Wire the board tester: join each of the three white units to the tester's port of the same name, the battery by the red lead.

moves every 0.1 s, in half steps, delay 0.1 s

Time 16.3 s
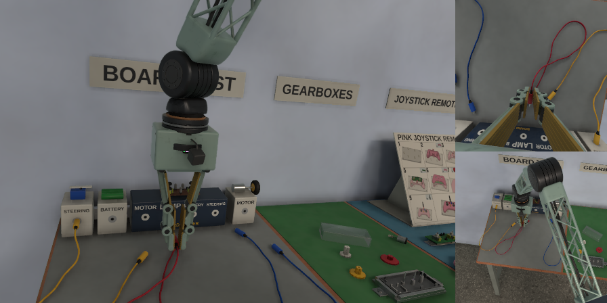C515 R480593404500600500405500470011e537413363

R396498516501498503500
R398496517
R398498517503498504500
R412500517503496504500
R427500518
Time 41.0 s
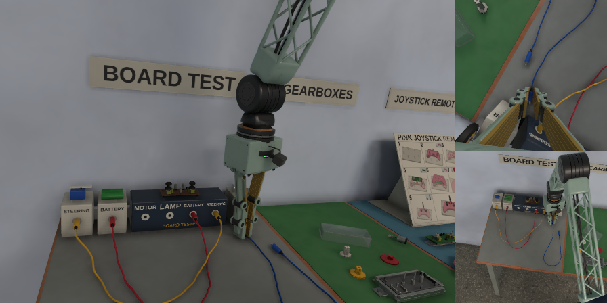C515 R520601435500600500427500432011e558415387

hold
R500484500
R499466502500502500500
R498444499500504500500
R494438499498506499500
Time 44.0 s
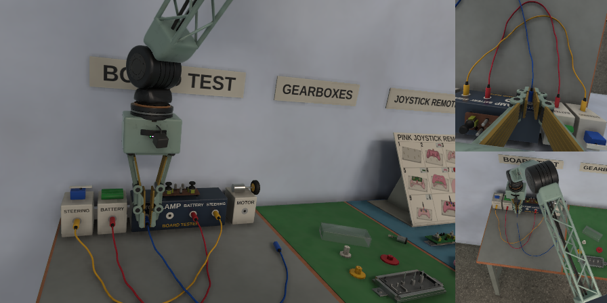C515 R462593423500600500406500466011e530427370

hold
hold
hold
R493500514505500503500
R493500519
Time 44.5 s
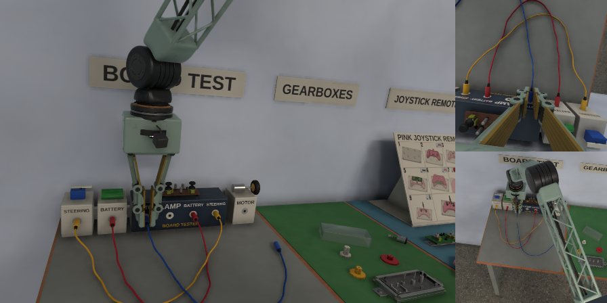C515 R462593423499600501406500466011e530427370

R492500521
R493500519505500503500
R493500519
hold
R494498513504500502500
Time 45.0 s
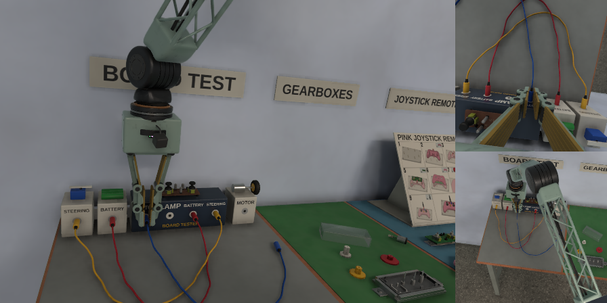C515 R461593424499600501406500466011e529427371

R496498507502500501500
R499498502500500500500
R502498496500500500500
hold
hold
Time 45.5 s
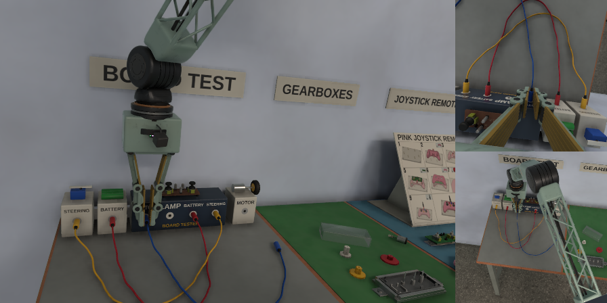C515 R461593424499600500406499466011e530427371

R504498497498500499519
hold
hold
hold
hold
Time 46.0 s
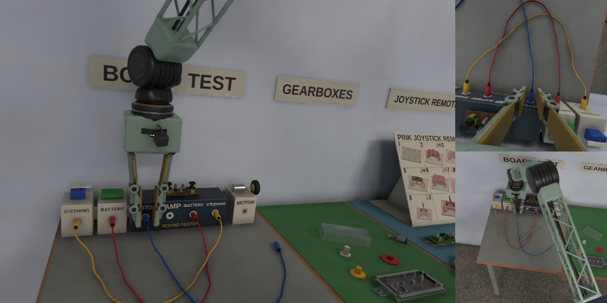C515 R462592423499600499406499466030e530427371

hold
R499492497
R502480492
R511468487
R524464487500502500500
R547472490500504500500
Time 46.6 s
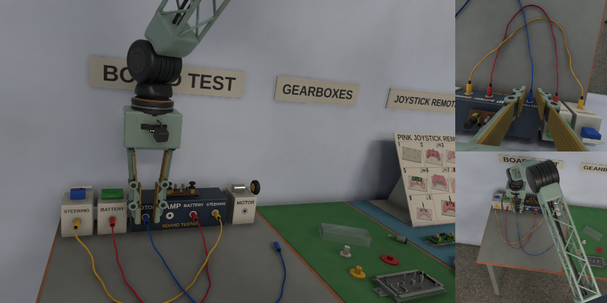C515 R462589422500600500406499466030e531424369

R576484495501506498500
R597496498501508498500
R606500501498510499500
R610500502498510499500
R611498501497510496500
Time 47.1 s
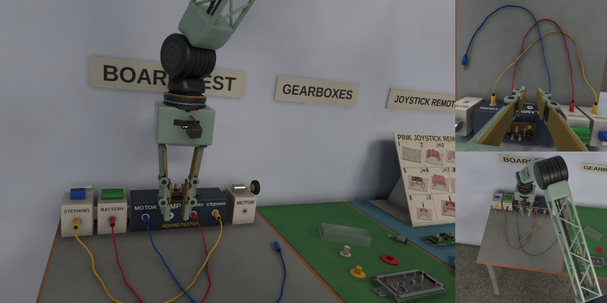C515 R482585421499600501404499472030e542412369

R609500500497510496500
R611500501497510496500
R610500502499508497500
R608500502500508496500
R606506501500510496500
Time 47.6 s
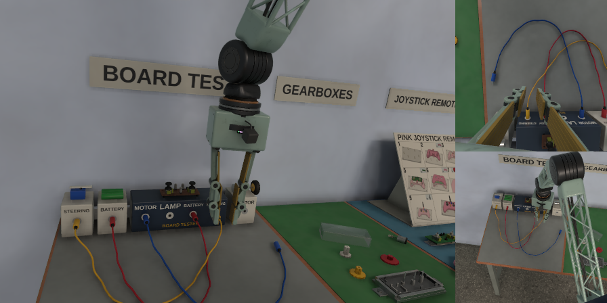C515 R510585421498600500402498480030e557403373

R606516501498510495500
R599526502497508496500
R586530502499508497500
R564526500500506496500
R542518500500504496500
